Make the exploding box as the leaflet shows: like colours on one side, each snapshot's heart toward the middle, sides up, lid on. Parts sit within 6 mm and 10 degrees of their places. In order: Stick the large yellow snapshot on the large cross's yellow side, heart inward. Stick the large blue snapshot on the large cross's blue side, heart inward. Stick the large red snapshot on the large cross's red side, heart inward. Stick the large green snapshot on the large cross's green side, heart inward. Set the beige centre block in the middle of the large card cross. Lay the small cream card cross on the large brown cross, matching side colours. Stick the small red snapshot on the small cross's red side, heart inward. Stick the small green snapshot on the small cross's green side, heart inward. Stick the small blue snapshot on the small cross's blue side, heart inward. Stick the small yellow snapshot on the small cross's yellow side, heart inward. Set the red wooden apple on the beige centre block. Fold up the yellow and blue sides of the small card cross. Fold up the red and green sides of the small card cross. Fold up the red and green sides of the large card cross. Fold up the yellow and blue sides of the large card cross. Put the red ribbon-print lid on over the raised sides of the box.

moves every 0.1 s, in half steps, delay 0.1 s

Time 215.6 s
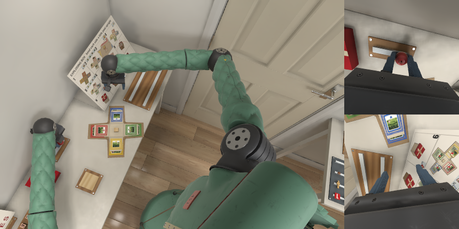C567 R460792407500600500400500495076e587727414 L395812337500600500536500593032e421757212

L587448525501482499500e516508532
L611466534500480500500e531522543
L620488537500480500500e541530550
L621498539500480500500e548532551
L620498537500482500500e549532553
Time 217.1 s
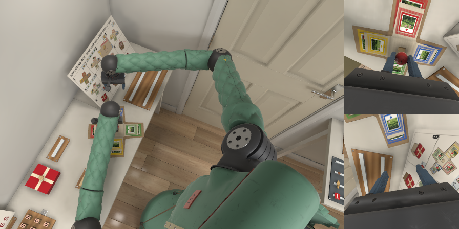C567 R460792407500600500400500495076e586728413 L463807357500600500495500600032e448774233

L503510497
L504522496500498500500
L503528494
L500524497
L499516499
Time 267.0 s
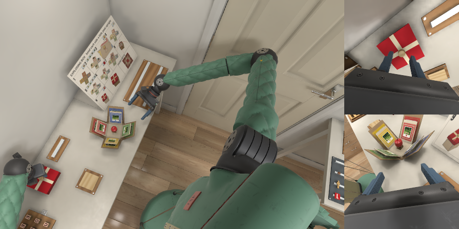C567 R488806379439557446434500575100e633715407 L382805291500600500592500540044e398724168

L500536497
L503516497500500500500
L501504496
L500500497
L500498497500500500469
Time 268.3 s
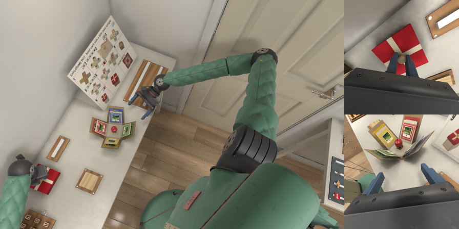C567 R488806379439557446434500575100e633715407 L382812291500600500592500540020e399727169

L503452500
L510422507
L526406516501498499500e485468516
L552416539505492491500
L575440558510488484500
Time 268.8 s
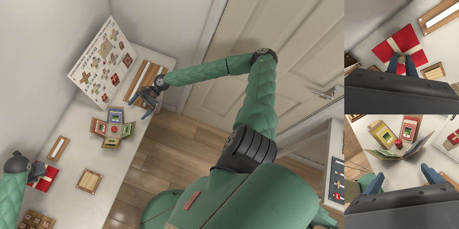C567 R488806379439557446434500575100e633715407 L385797293500600500591500541020e397722168

L588464570512486481500
L592476574512486481500e507532554
L595486574512486481500e510534556
L595488574514486483500e514538558
L596490576515486481500e520544558
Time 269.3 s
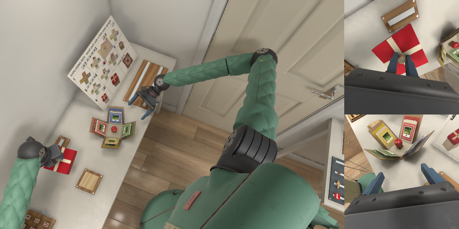C567 R488806380439557445434500575100e633715407 L408788312516598511584481551020e398727179

L595494574515486478500e524550556
L592498572514484480500e527550553
L588500568514484480500e529548550
L565498551511490486500
L540498530508494491500
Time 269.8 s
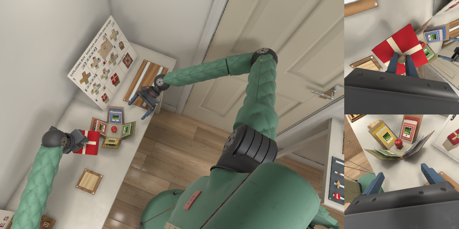C567 R488806379439557445434500575100e633715407 L434787332531592526570460559020e405739191

L520498514504496496500
hold
L500496497
hold
R501498499
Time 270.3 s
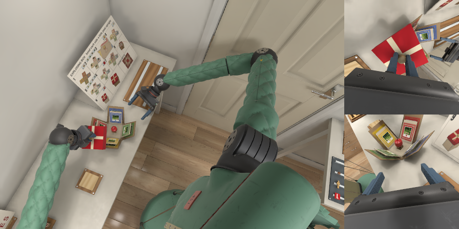C567 R488806379439557446434500575100e633715407 L439787336534589530567455559020e407742194

R500498503500498500500 L500498497500498500500
R499498504 L500502494501494499500
R489502492500498500500 L501510496
R480506478 L504518498
R474506472 L504522501
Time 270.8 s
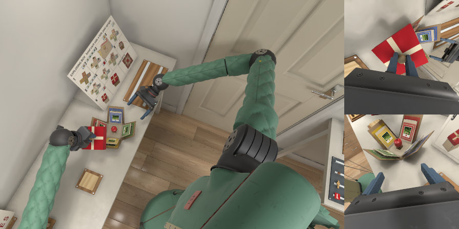C567 R486807379440557444432500574100e632716407 L439789336534589531565454561020e408743193

R474504472 L504522501
R475500474 L504518501
R481498476 L506512500
R485496480 L509500503
R490494485501500501497 L510492507
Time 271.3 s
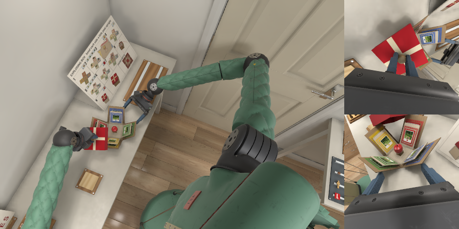C567 R479808373440557445432500574100e628723406 L440795337534589531565454561020e410746194

R491492489 L513486510
R494490492 L514484511
R494488492500500500493 L519482515
R493486490500500500482 L524480521
R490484487 L530478523
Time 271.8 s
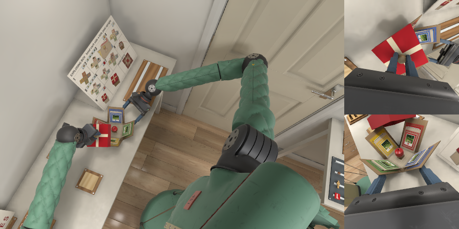C567 R477807371439557445432500574081e626724406 L445791341534589531565454561020e410746198

R488484486500500500490 L533480526
R490486485500500500490 L532482528
R490488485500500500490e480508503 L533482529e504496548
R488492486500500500490 L532484528
R487492488500500500481 L527486523
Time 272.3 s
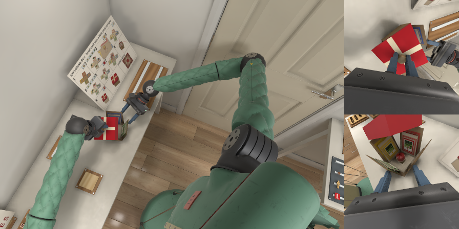C567 R474804368440557445432500574059e624724407 L453787349533589531565455561020e411746207

R491494486 L523490519
R494494489500500500490 L520492514
R496496493 L513494507497500503500
L507498504493500507500
R500498497501500499497 L509504505486500514500
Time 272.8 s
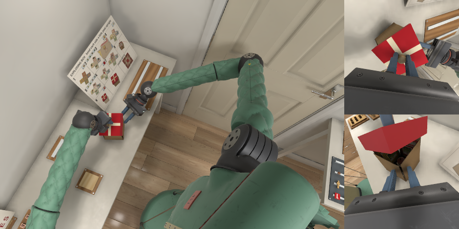C567 R472803366440557444432500574030e622725408 L458786353532590529566457562020e412745213

L513512507479500522500
L513512510475500526500
R501498499500500500509 L511514508475500526500
R503496500 L504508501479500522500
R507496501 L500504494485500516500
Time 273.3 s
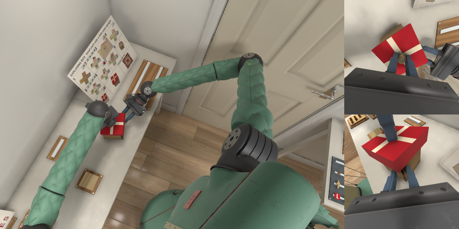C567 R472804366440558444432500573033e622725408 L461790356510599509572487568020e413737231

R514496508 L500502494486500514500
R524496518501500501540 L503506497486500514500
R536496532501500501540 L503502500492500511500
R543498539500500500540
R529498525500500500523
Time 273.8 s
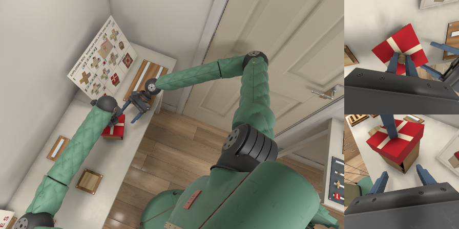C567 R479804373440558445432500574076e628719408 L461791356499600500573500569020e414734238

R509496505
hold
hold
hold
hold
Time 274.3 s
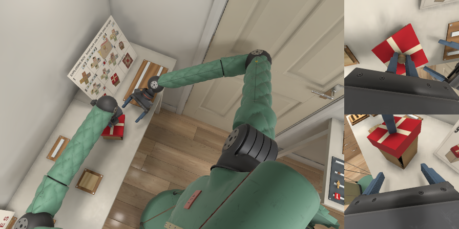C567 R480803374440558445432500574100e629719408 L461791356500600500573500569020e414734238

L501500499e503496511
L499504499
L497506500
L499508499
L500510497
L500510497
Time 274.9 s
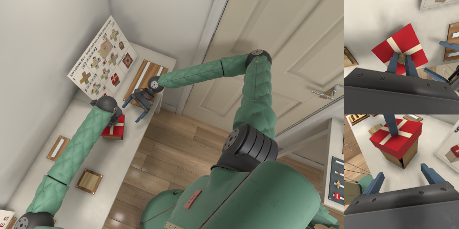C567 R480803374440558445432500574100e629719408 L460793356500600500573500569020e414734238

L500506497
hold
L501500499
L501496499
hold
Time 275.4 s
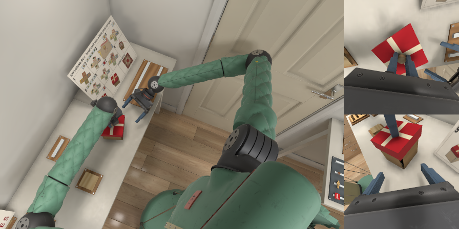C567 R481803374440558445432500574100e629719408 L460794356500600500573500569020e415735238

L500496497500500500516
hold
hold
hold
hold
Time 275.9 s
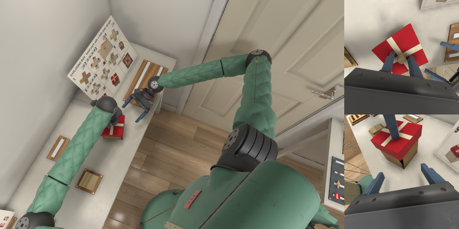C567 R480803374440558445432500574100e629719408 L460794356500600500573500569036e415735238

hold
R510490507 L503474497
R522480518 L503450494
R533470529 L501424479e482468499
R536464532 L501412456
R532470528 L500422431
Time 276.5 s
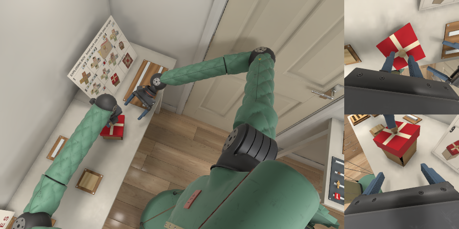C567 R484800378440558445432500574100e632713409 L460785355500600500573500569036e412731237

R522478518 L501446412
R510488507 L498468424
L500480448
L502490474
hold
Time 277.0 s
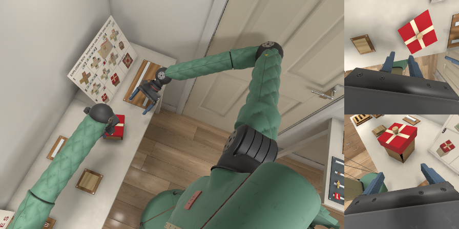C567 R489796382440558445432500574100e635706410 L460772337500600501573500569036e405727224

hold
hold
hold
hold
R501496496 L500496494
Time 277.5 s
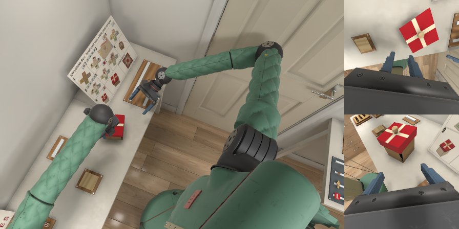C567 R490796383440558445432500574100e635706410 L460772337500600500573500569036e404727223

R501496496 L500498494
hold
hold
hold
hold
